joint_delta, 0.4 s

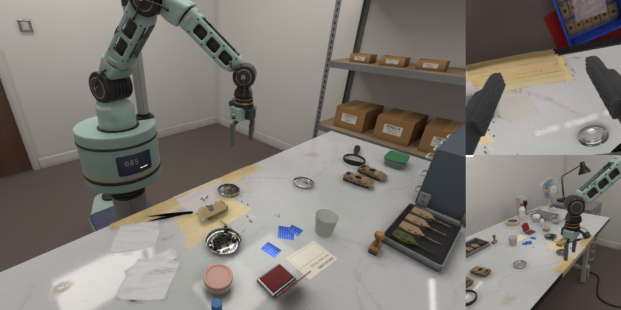R joints -17 36 17 98 -13 48 39, 524 274 106, 0 0 -100, 0 100 0, 80. Torso joints 37. Camera 1164 -354 484, -66 60 -44, 66 75 2

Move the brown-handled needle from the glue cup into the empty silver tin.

R508501487499510498523460 T499
